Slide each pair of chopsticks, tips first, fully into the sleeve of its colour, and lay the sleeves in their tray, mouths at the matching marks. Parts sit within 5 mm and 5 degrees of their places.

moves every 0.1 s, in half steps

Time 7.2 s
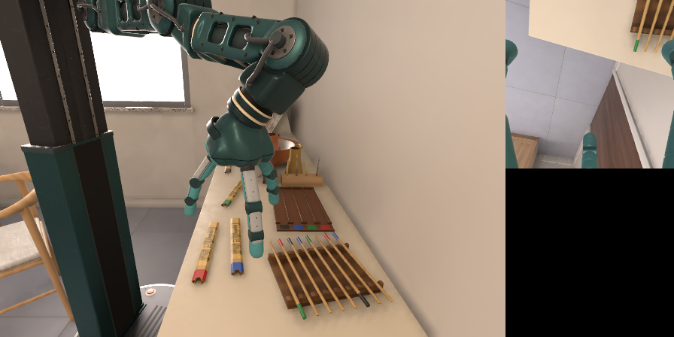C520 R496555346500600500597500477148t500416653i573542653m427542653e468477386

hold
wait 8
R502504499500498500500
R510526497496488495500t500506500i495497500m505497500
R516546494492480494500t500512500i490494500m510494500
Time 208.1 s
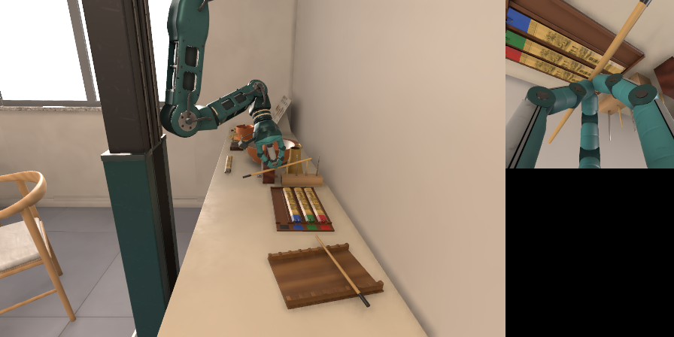C520 R519575469528594517489486598002t500497651i511506654m489506654e453533434

R462476609502436493500
R454476606500434494500
R444482601496432495500
R436492594492432497500
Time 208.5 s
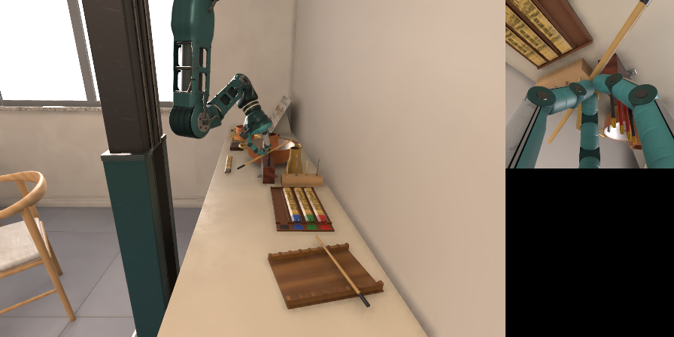C520 R510570491522594527445489583002t500497651i511506654m489506654e460533433

R424514581487434500500
R414538563484436506500
R412566536477440510500
R415584512471446509500
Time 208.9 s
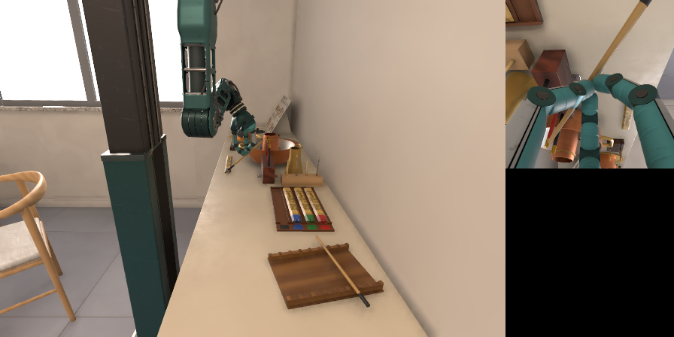C520 R493577504508597522414495551002t500497651i511506654m489506654e465534436

R427596494467448507500
R440596491466446506500
R456586504474444504500
R469574519486448502500
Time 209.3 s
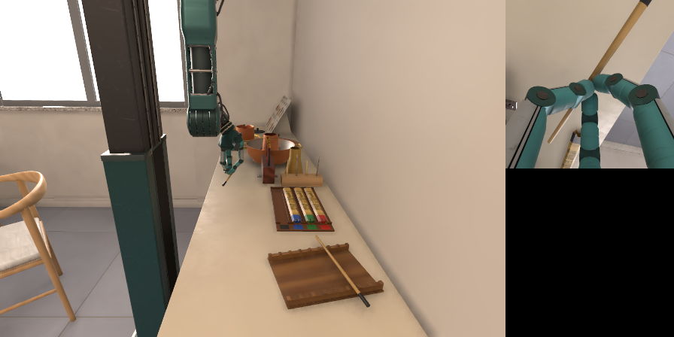C520 R480597503500600500401500515002t500497651i511506654m489506654e467535440

R481562521494462500500
R492548515500480500500
R497528505501492502500
hold
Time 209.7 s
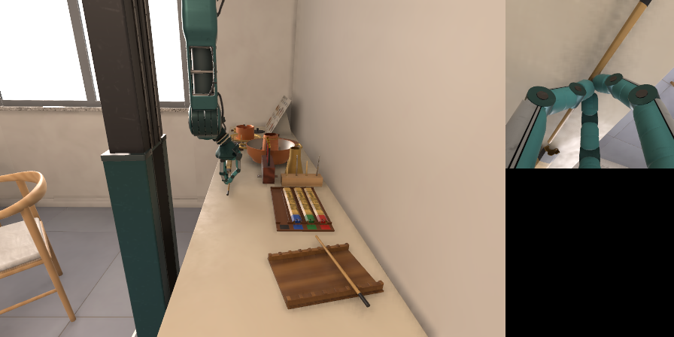C520 R477607506500600497400500497002t500497651i511506654m489506654e467535443

hold
hold
R492506515502500499500
R482512528
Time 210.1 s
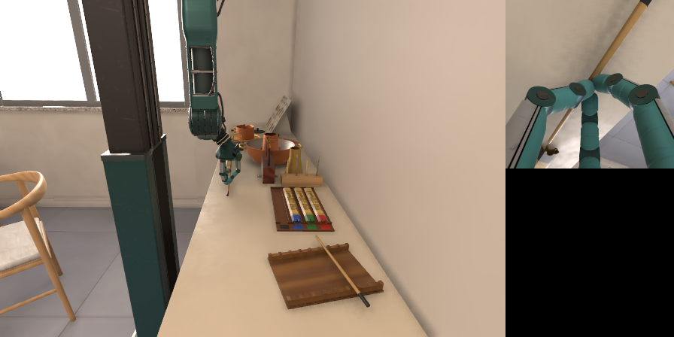C520 R476608506500600498400500497002t500497651i511506654m489506654e467535444

R479512534
R482510528
R490506522503500500500
R496502520
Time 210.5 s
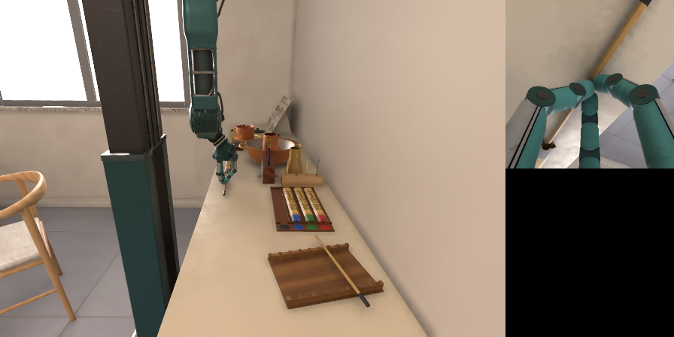C520 R473610513501600499400501496002t500497651i511506654m489506654e466535450

R500502516
R499500517
R498502520
R498502523
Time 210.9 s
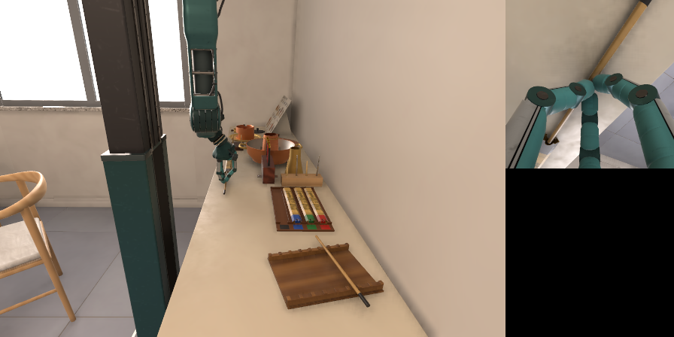C520 R473610516500600499400500496002t500497651i511506654m489506654e465534454

R499500527
R499498527
R500498518
R501500507
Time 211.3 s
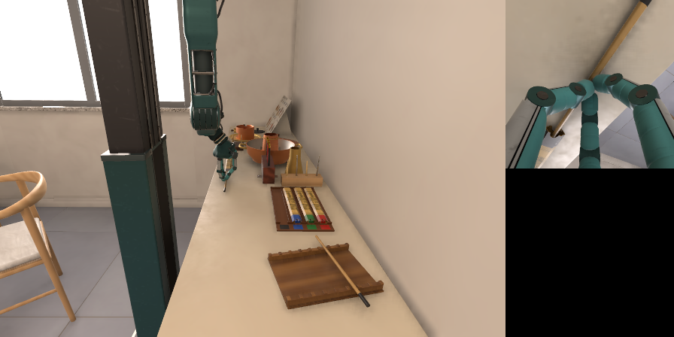C520 R473610521500600499400500496002t500497651i511506654m489506654e465534459

hold
hold
Rt500510495i492496496m508495496
Rt500503499i497498499m503498499
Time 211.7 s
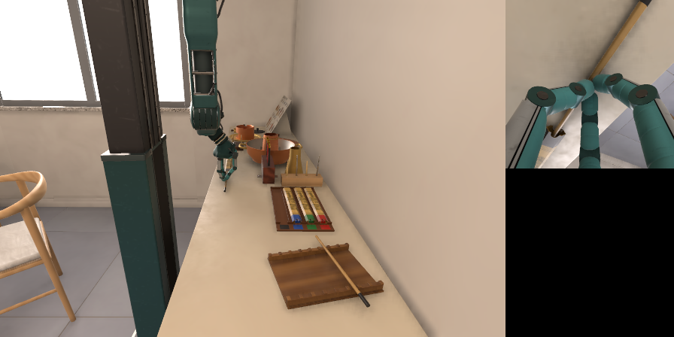C520 R473610522500600499400500496002t500496651i511506654m489506654e465534459

Rt500499500i501500500m499500500
Ri501501500m498501500
Rt500497500i502501500
Rt500490501i505503499m495503499
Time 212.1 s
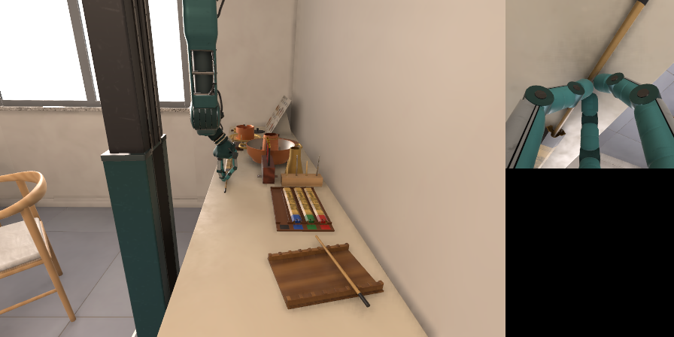C520 R473610522501600499400500496006t500494651i512507654m487507654e465534459

Rt500484501i509505499m491505499
Ri507504499m494504499
Rt500492500i504502499
hold
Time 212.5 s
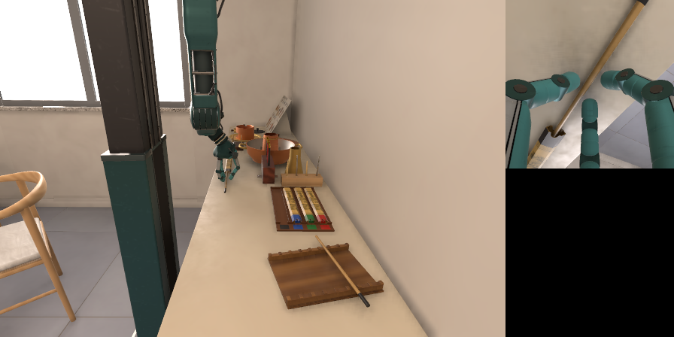C520 R473610522501600499400500496027t500479652i519511653m481511653e465534459

hold
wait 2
R501484486500498500500t500494501i505503500m495503500
R501470467500492500500t500488501i510506500m491505500
R505470435500476500500t500486500i512507500m488507500
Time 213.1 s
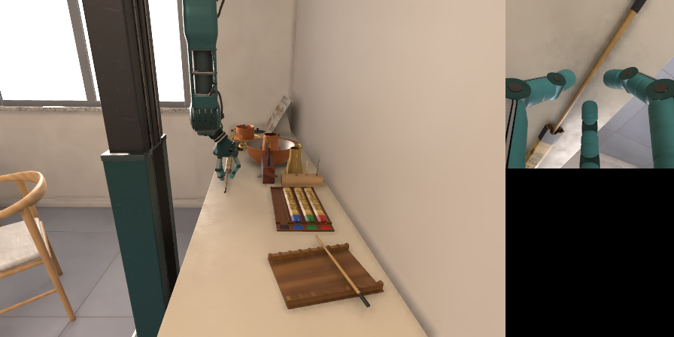C520 R473607519501600499400500494038t500472653i524514653m476514653e465534455

R507480410500460500500
R507502407501448502500
R506520424501444502500
R504528449498452501500
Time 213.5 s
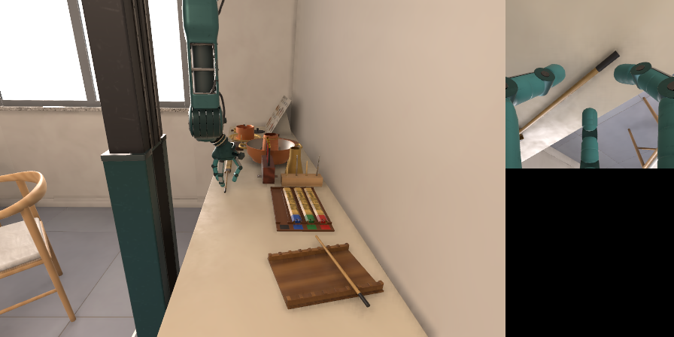C520 R474607501500600500408500461057t500463652i532519653m468519653e469534432

R501526470500468500500
R501522492500484500500
R500516506
R498508520
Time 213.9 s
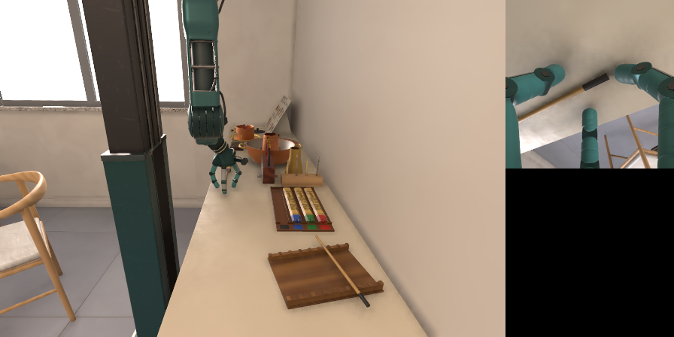C520 R474611498500600499415500447058t500463652i532519653m468519653e470533428

R499502530
R498500547
R497500564
R494500579
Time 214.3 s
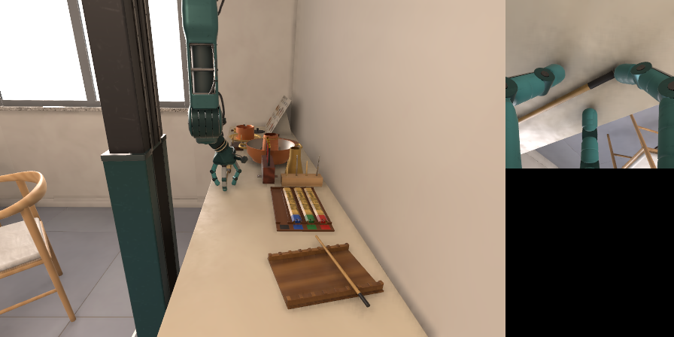C520 R474612507500600499415500447058t500463652i532519653m468519653e468534436

R495500586
R495500589
R495500589
R495500589
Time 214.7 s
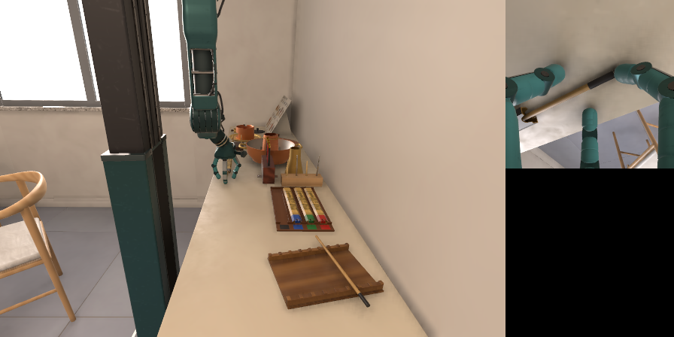C520 R473612526500600499415500447057t500463652i532519653m468518653e466534454

R495500586
R495498578
R496498566
R497496558
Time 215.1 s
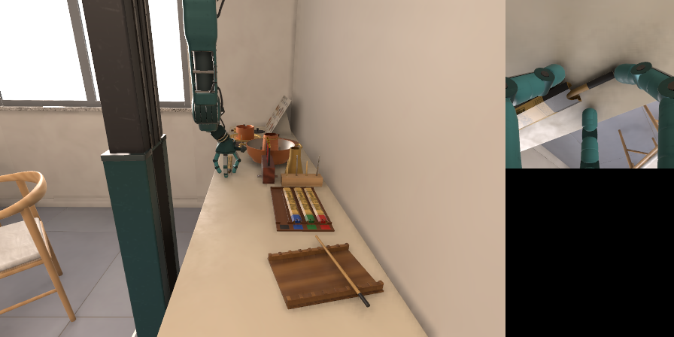C520 R472612542500600499415500448058t500463652i532519653m468519653e464531472

R499494548
R500492521
R500490494
R500484482
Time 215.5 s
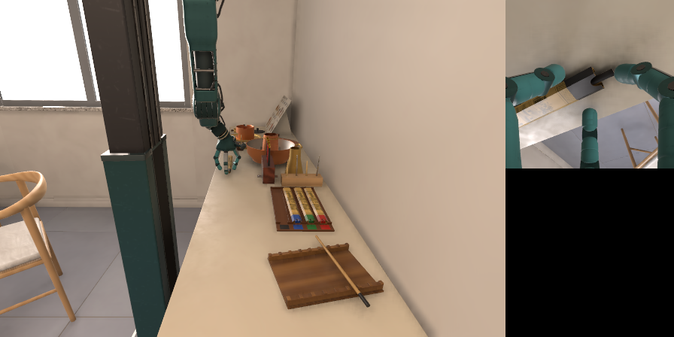C520 R472610547500600499415500448058t500463652i532519653m468519653e463529477

R500480484
R501486492
hold
hold
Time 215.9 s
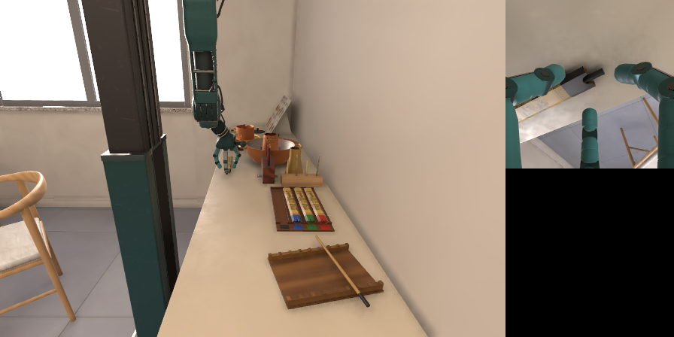C520 R472607545500600500415500448058t500463652i532519653m468519653e464530474

hold
hold
R503480492500508500500t500503500i497498500m503498500
R508460482500520500500t500508500i493496500m508495500
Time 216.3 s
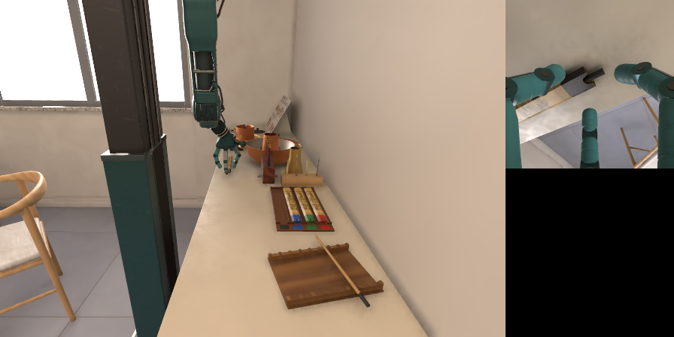C520 R472606545500600499414500449056t500463652i532518653m468518653e464530473

R517448464500540500500t500512500i489494500m511494500
R525446452500556500500t500512500i489494500m511494500
R529444448501564502500t500509500
R532442451504566502500t500507498i491495496m510494496
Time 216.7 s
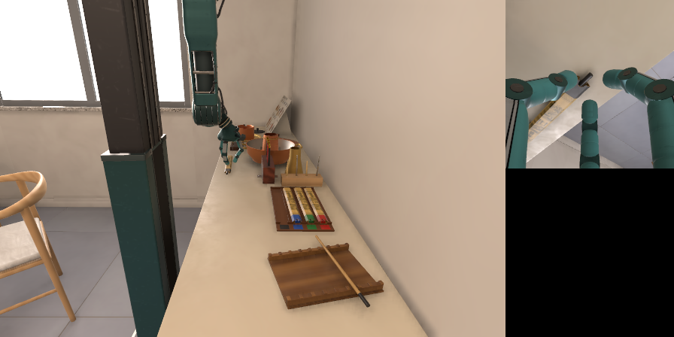C520 R476595536500600501402500483029t500478652i520512653m480511653e465532467

R536438462510566499500t500501500i498499500m503499500
R543434476517564498500t500503499i496498499m504498498
R558426497528560499500t500511496i487493494m513493494
R574422513537554497500t500500501i501500500m499500500
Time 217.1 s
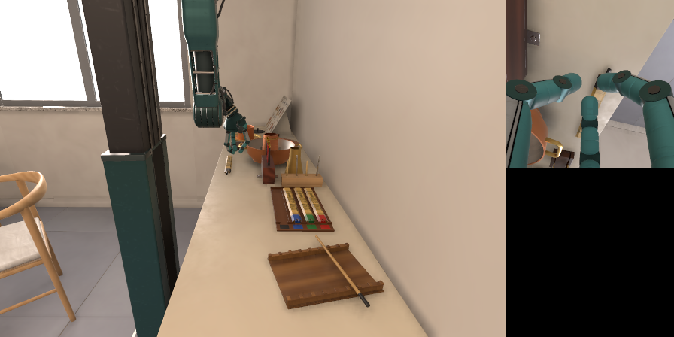C520 R486581532502599514404498528013t500484650i513507650m488507650e467533463

R587420512539550493500t500504498i494496497m506496497
R592424503538548492500t500495503i506503504m493504504
R599434486535552491500t500497502
R599448471532556494500
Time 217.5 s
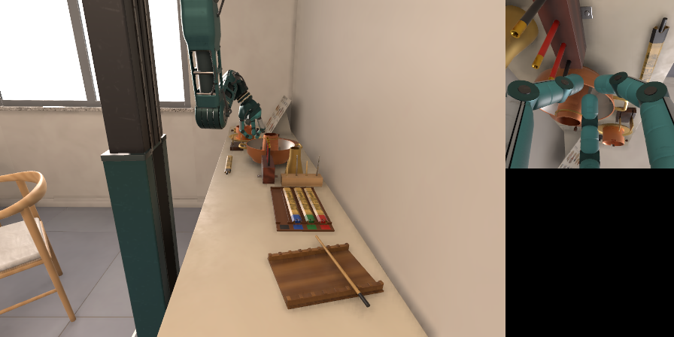C520 R505565533517591537420490559016t500483652i514508651m486508651e470534461

R591466459530560501500
R583482452531560505500
R576494451531558508500
R568500450532558510500
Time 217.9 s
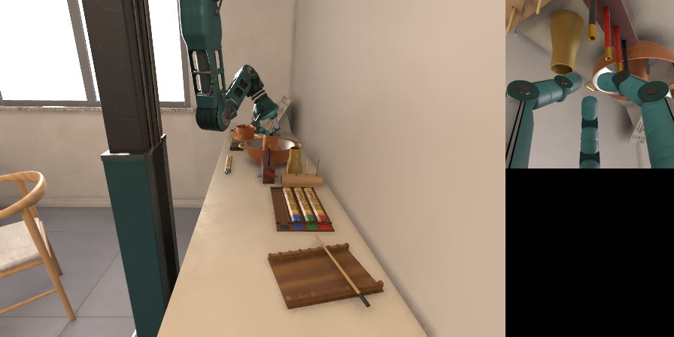C520 R524560523532582547452472583020t500482653i516509652m484509652e471534456

R561502448530558511500
R557504446529558512500
R554506443530558514500
R551508443530558514500
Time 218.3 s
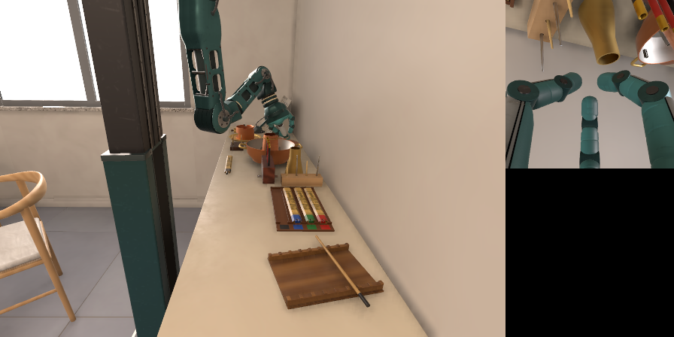C520 R536561512545575548492450586020t500482653i516509652m484509652e471535452

R547510441530558514500
R543512437529558515500
R541514434527560516500
R538516431526560515500
